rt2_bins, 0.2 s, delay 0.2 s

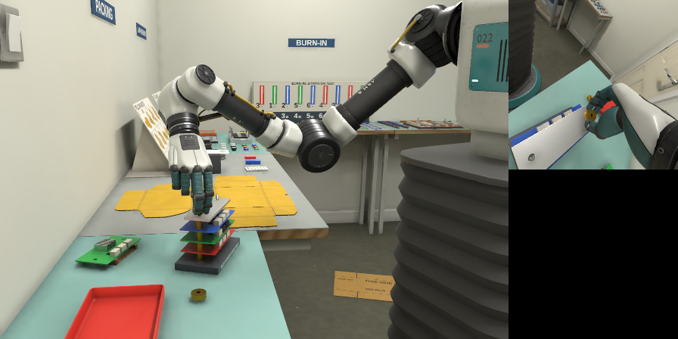R 499 -281 932, 1 0 -100, 12 99 0, 18, tips 14 30 124, 24 63 126, 6 64 125, -10 43 56, -22 42 51. Base. Camera 757 500 1190, -42 -88 -22, -90 43 0

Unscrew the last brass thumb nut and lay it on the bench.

0 128 128 127 128 127 61 177 128 124 128 129 133 128 128 133 128 128 127 129 128 128 128 128 128 128
